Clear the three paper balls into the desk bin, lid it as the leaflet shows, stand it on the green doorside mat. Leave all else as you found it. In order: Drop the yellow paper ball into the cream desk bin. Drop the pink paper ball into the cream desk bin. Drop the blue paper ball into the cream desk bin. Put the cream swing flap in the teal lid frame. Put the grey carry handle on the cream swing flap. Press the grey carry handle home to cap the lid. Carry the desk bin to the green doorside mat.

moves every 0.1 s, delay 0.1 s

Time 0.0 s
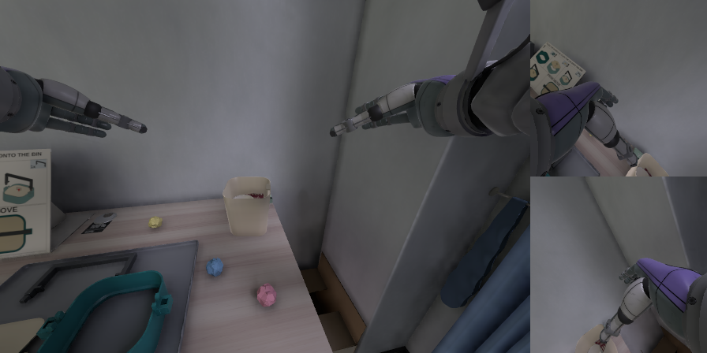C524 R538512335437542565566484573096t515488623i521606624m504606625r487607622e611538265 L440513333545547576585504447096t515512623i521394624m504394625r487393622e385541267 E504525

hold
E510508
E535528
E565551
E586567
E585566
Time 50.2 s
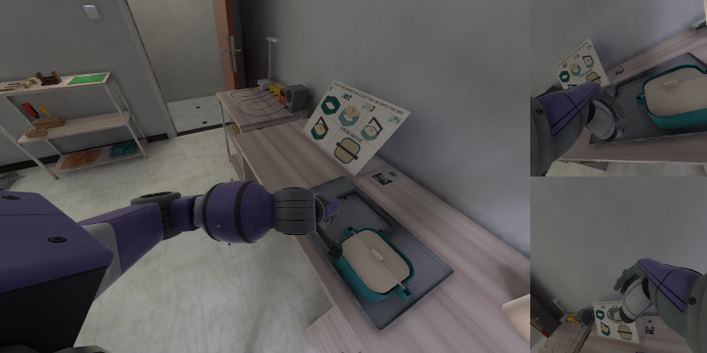C543 R581487320466542584590488542036t515521624i524572625m506573625r490540566e613523231 L539610317511599508430513429013t515467624i524439625m506439625r490460566e444585309 E528544

R485513507497491509500e500504501
R481516507496490512500e500505501
R478517507495488515500e500507502
R473519507494486518500e500510503
R471518506493485521500e499511505
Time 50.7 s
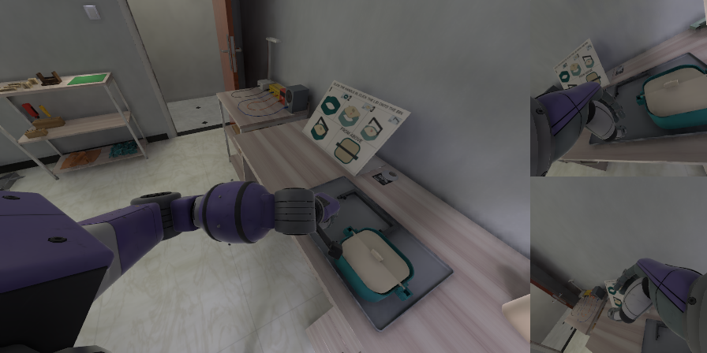C543 R567496324437535569577517562036t515521624i524572625m506573625r490540566e613527232 L539610317511599507430513429013t515467624i524439625m506439625r490460566e444585309 E528544

R468517504492484525500e499514505
R467515502491484528500e499516505
R466511499490484532500e498517506
R468507498489484535500e498516504
R472502497487484538500e498517503
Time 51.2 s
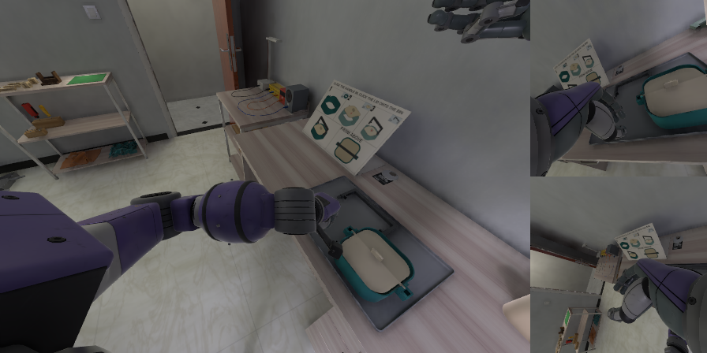C543 R550501324411504545539558572036t515521624i524572625m506573625r490540566e612535235 L539610317511599508430513430013t515467624i524439625m506439625r490460566e444585309 E528544

R478496497486485541500e497519504
R484491498484487545500e496522505
R492487501482488548500e496523504
R502487505480489549500e496522502
R513488511477491552500e495524501
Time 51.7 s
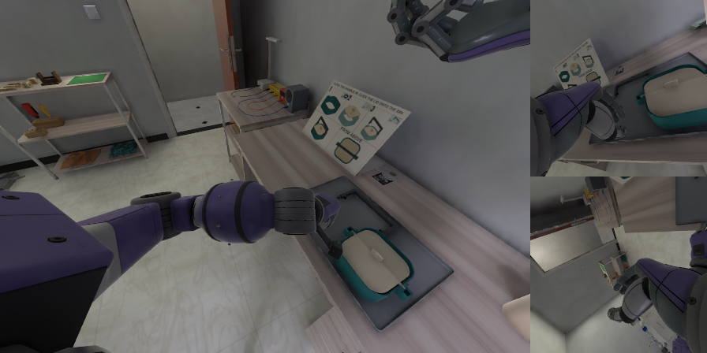C543 R544494323426442534462578550036t515521624i524572625m506573625r490540566e610546237 L539610317511599507430513429013t515467624i524439625m506439625r490460566e444585309 E528544

R524491517476492552500e493525502
R533499524473493553500e493526501
R541509529471494553500e492526500
R546521533470496554500e492527498
R549534536469497554500e491526498
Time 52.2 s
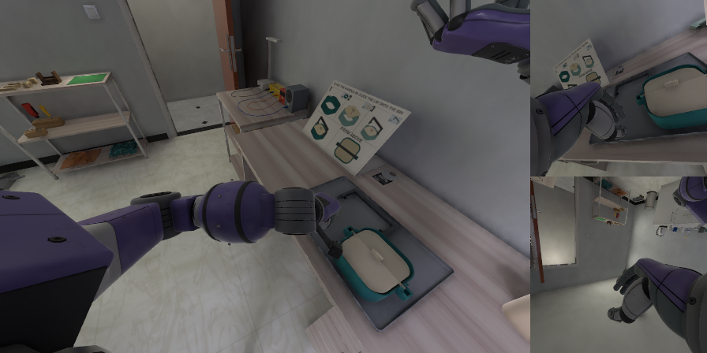C543 R565495338494425566403521514036t515521624i524572625m506573625r490540566e606559237 L539610317511599508430513429013t515467624i524439625m506439625r490460566e444585309 E528544

R547549537467496553500e490526497
R543563535466496553500e490525496
R537576531465497552500e489525495
R528586525465497551500
R518589518466497549500
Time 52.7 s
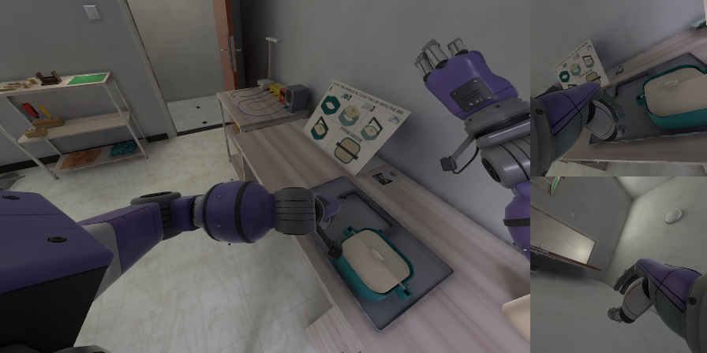C543 R588532356532495595424439522036t515521624i524572625m506573625r490540566e601572235 L539610317511599508430513430013t515467624i524439625m506439625r490460566e444585309 E528544

R509596511465497548500e489522493
R502593503466498543500e489521493
R497594496464499537500e491517494
R499592490462500529500e494510496
R506580484464500516500e499502499
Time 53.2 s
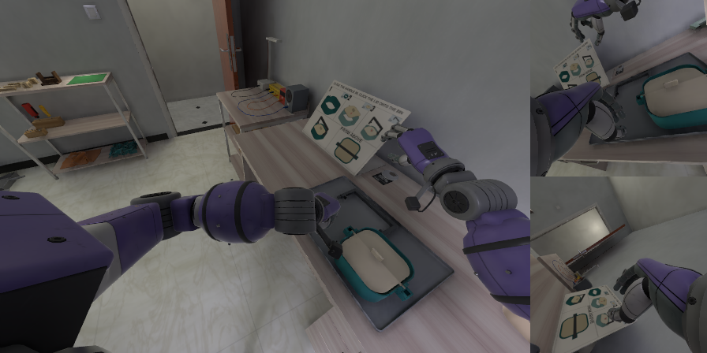C543 R589590355503574568479434573036t515521624i524572625m506573625r490540566e596580232 L539610317511599508430513429013t515467624i524439625m506439625r490460566e444585309 E528544

R513567480466498506500e503495502
R518552477470496499500e505491504
R518538476475494496500e506489504
R517531474477493496500e506489504
R516524474480492497500e505490504
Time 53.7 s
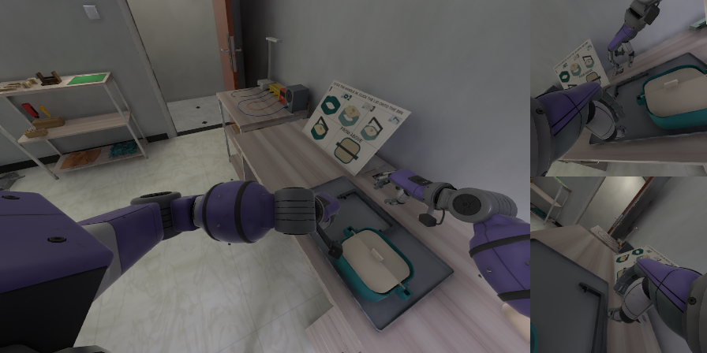C543 R597614342501596528472473592036t515521624i524572625m506573625r490540566e599576233 L539610317511599508430513430013t515467624i524439625m506439625r490460566e444585309 E528544

R513518476483492498500
R510513479486493499500
R508510482488495500500
R506506485491496500500
R504504488493496500500
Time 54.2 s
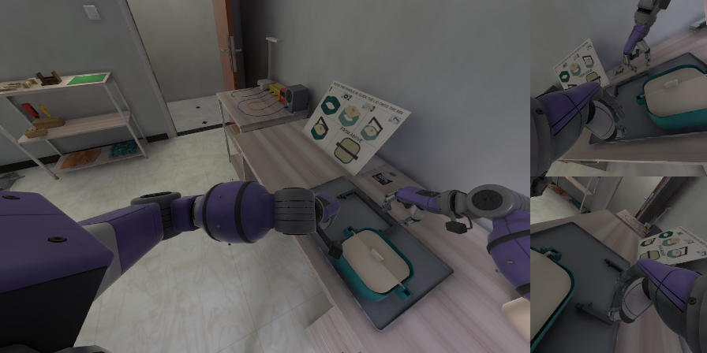C543 R602621329500600503460497592036t515521624i524572625m506573625r490540566e600573234 L539610317511599507430513429013t515467624i524439625m506439625r490460566e444585309 E528544

R503503492496497500500
R501501497498499500500
hold
R500500500
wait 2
R500509500500499500500t500506500i500495500m500496500
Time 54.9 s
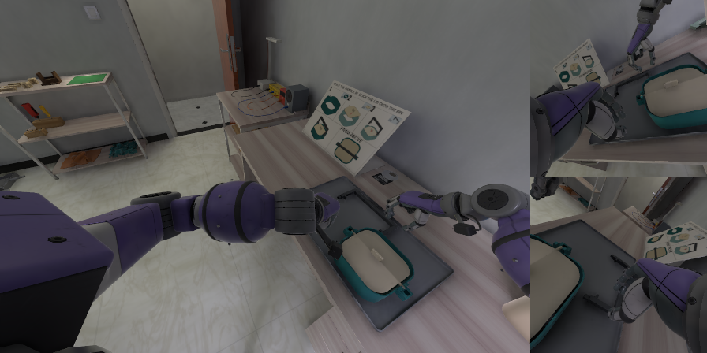C543 R602622328500600500459500591036t515521624i524572625m506573625r490540566e601572235 L539610317511599507430513429013t515467624i524439625m506439625r490460566e444585309 E528544

R500518501
R499523501t500506500i500495500m500496500
R500521500t500504500i500496500m500496500
R500518499m500496500
R500515500500500500500t500504499i500497500m500498500r500500499
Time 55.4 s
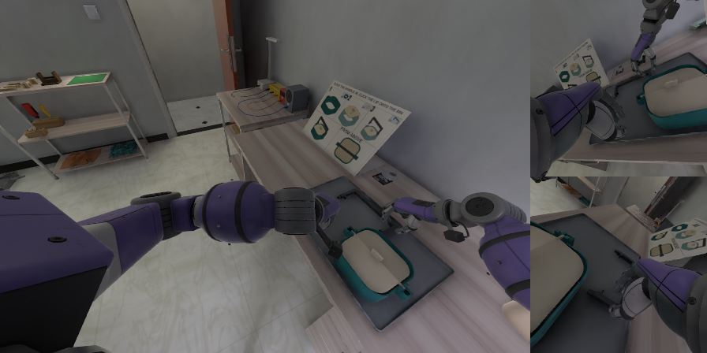C543 R602631328500600500458500591022t515529624i524565626m506567625r490540566e598576236 L539610317511599508430513429013t515467624i524439625m506439625r490460566e444585309 E528544

R500509500t500501500i500499500m500499500r500499500
Rm500499500
Rt500499500
Rt500499500
Rt500506500i498497500m498496500r500501500
Rt501510499i498493498m498493497
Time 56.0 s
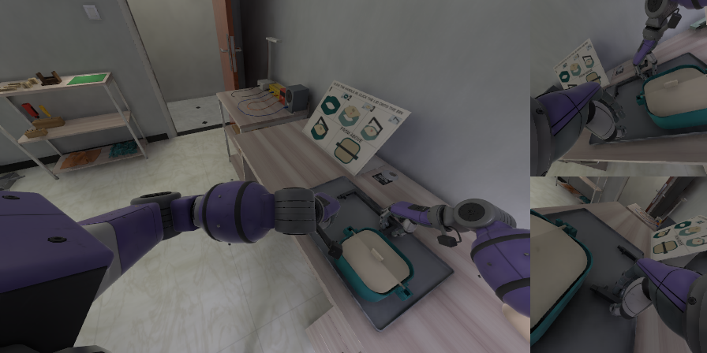C543 R602634328500600500458500591018t515531624i523563626m506564625r490540566e597576237 L539610317511599507430513429013t515467624i524439625m506439625r490460566e444585309 E528544

Rt501510499i498493498m499493497
Rt502512498i499493498m499493497
Rt501513496i499493497m499493496
Rt501515495
Rt501516495m500493497
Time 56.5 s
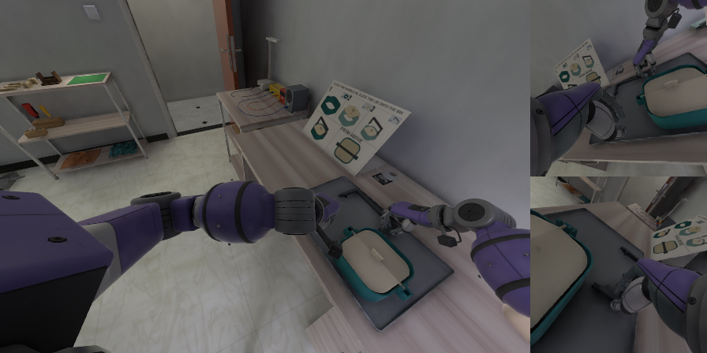C543 R602634328500600500458500591006t516537624i521559624m503558622r490540566e597576237 L539610317511599507430513429013t515467624i524439625m506439625r490460566e444585309 E528544

hold
Ri500492498
Rt500514495m501493496
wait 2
R500489500501500498500
R499478500502500496500
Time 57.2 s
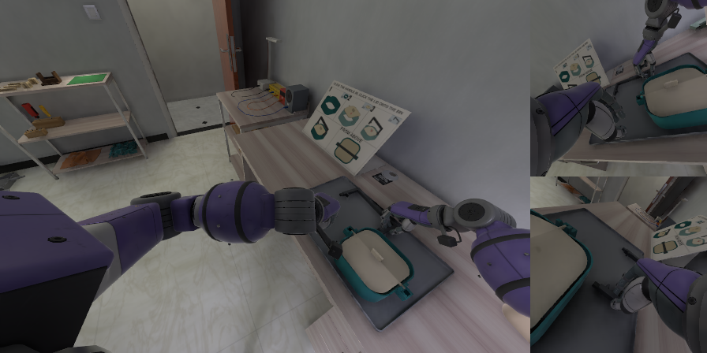C543 R602634328500600500458500591006t516538625i522560625m503558623r490540566e598576236 L539610317511599507430513429013t515467624i524439625m506439625r490460566e444585309 E528544

R499470500504500491500
R498468499506499486500
R497467499507499484500
R497467499507499484500
R497466498507499484500
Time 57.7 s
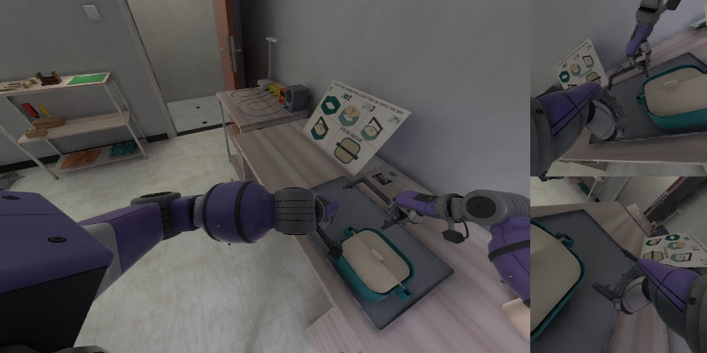C543 R602617328522597509457501590006t516538625i522560625m503558623r490540566e603572228 L539610317511599507430513430013t515467624i524439625m506439625r490460566e444585309 E528544

R497467496506499484500
R495469492506499483500
R493472487507499483500
R490479480507499484500
R487484474507499484500e507498477
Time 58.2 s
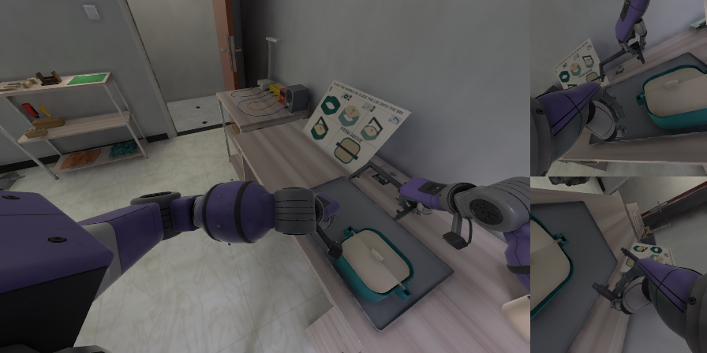C543 R600600324551584521456503590006t516538625i522560625m503559623r490540566e607570221 L539610317511599507430513430013t515467624i524439625m506439625r490460566e444585309 E528544

R486493470506500484500
R486498468507500483500
R485501469507499483500
R485502468506499483500
R485503468506499483500
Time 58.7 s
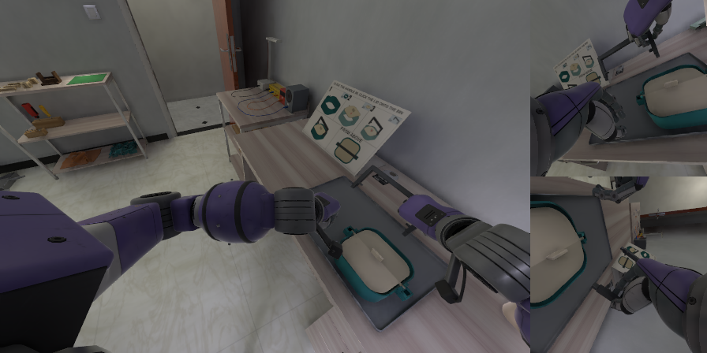C543 R593597306574559532457506590006t516538625i522560625m503559623r490540566e608572207 L539610317511599507430513430013t515467624i524439625m506439625r490460566e444585309 E528544

R486503469507499483500
R488507473507500483500
R489511477507500483500
R489512476507500483500e491511482
R488511473507499483500
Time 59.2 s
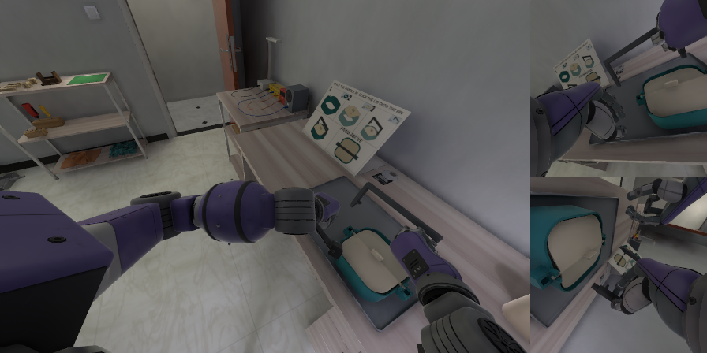C543 R586600292588529539458508590006t515538625i522559625m503559623r490540566e603578196 L539610317511599507430513430013t515467624i524439625m506439625r490460566e444585309 E528544

R486509468507499483500
R487507468507500484500 L500500500
R492508478506500486500
R497511491504500490500
R499509498502500495500
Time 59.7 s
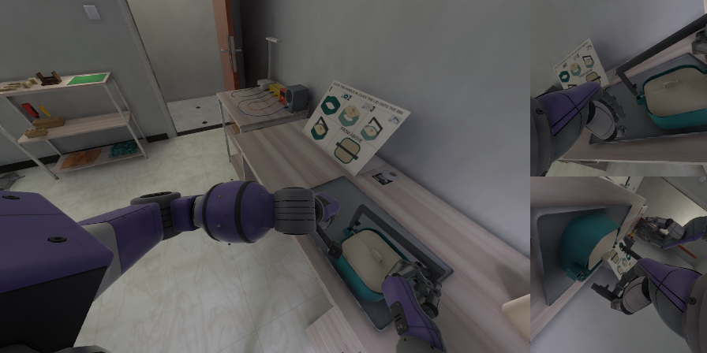C543 R581603280591503541459509591006t515537625i522559625m503559622r490540566e599582187 L539610317511599507430513430013t515467624i524439625m506439625r490460566e444585309 E528544

hold
hold
hold
hold
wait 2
R500504501502501502500
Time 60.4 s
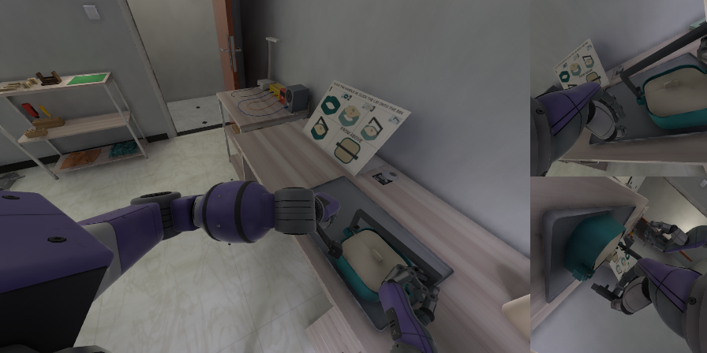C543 R581604280591500541459509591006t515537625i522559625m503559622r490540566e598583187 L539610317511599508430513429013t515467624i524439625m506439625r490460566e444585309 E528544

R499509502503502503500
R499510502503503504500
R500509501503503504500
R500505501
hold
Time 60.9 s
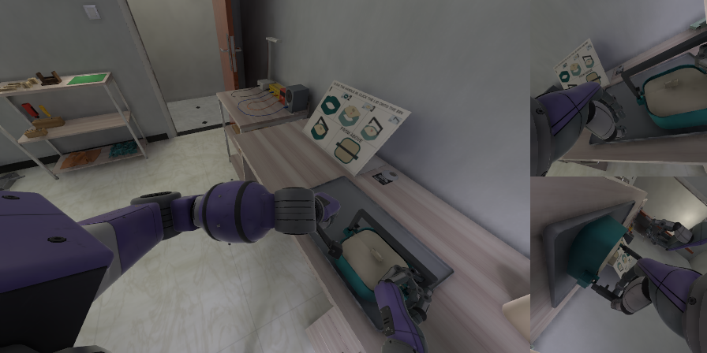C543 R581609280593503537462503593006t515537625i522559625m503559622r490540566e596586188 L539610317511599507430513429013t515467624i524439625m506439625r490460566e444585309 E528544

hold
R500500500
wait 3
R499501499
R499503499
R500504499
R500504500
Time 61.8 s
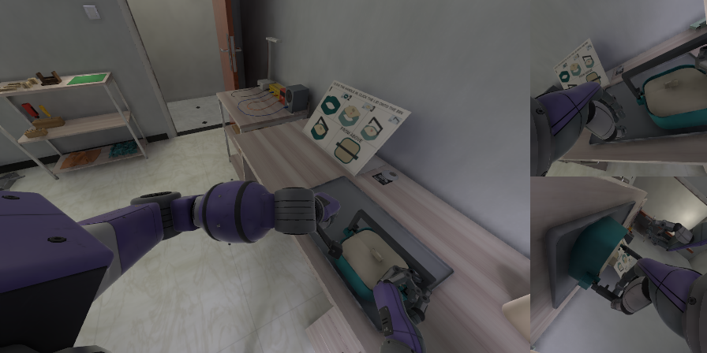C543 R581610280593503538462503593006t515537625i522559625m503559622r490540566e595586188 L539610317511599507430513429013t515467624i524439625m506439625r490460566e444585309 E528544

R500505500
R500506500
R500506500e501500503
R500505500
hold
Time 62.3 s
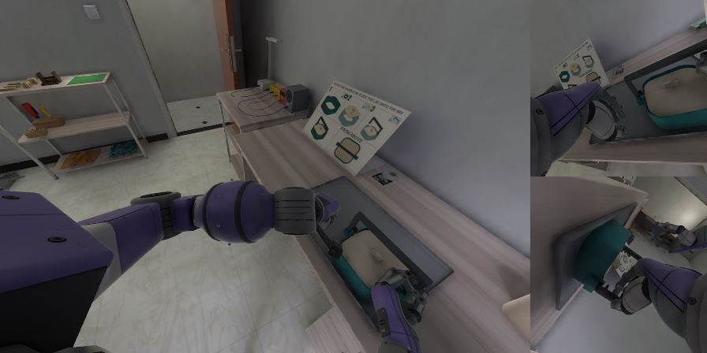C543 R581612280593503538462503593006t515537625i522559625m503559622r490540566e595587189 L539610317511599507430513429013t515467624i524439625m506439625r490460566e444585309 E528544

hold
hold
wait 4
R499500499t500507498i500496499m500496499
Rt501500500i500499500m500499500
Rt500499500i500501500m500501500
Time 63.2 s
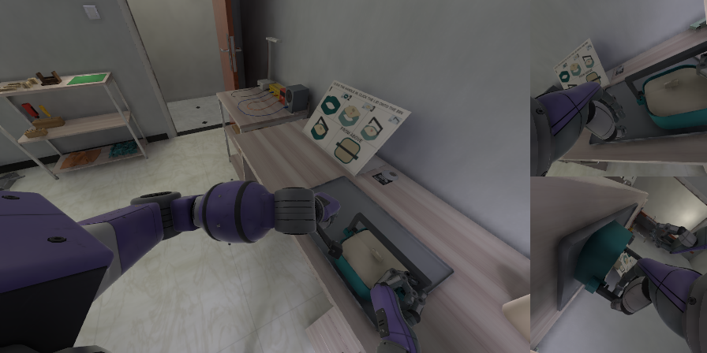C543 R581613280593503538462503593008t515536625i522559625m503559623r490540566e595587188 L539610317511599507430513429013t515467624i524439625m506439625r490460566e444585309 E528544

R497500499t500499500i500502500m500502500
R490498496t500499500i500503500m500502500
R482496492t500498500i500503500m500503500
R479496491t500489499i500509500m501510501
R480496492t500488499i501509500m502512501
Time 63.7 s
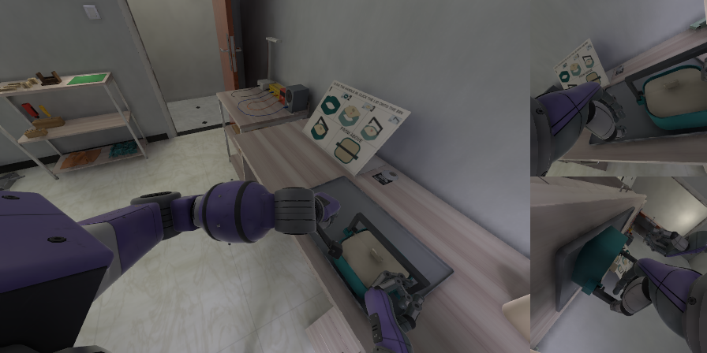C543 R574611277593504538462503593017t515532625i522565625m503564623r490540566e592589188 L539610317511599507430513429013t515467624i524439625m506439625r490460566e444585309 E528544

R488498495m502509502
Ri501502500m502503501
Rm502499501
Ri501500500
E498500
